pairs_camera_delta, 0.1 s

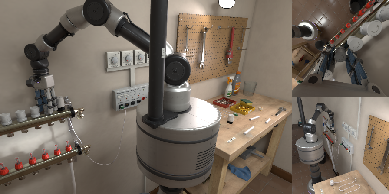R -466 47 893, -2 93 36, -95 -13 29, 44. Camera 689, 2 -93 -36

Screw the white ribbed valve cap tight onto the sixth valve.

position x=+0 y=+0 z=+0 rotation rx=+0.0 ry=-0.3 rz=-0.1
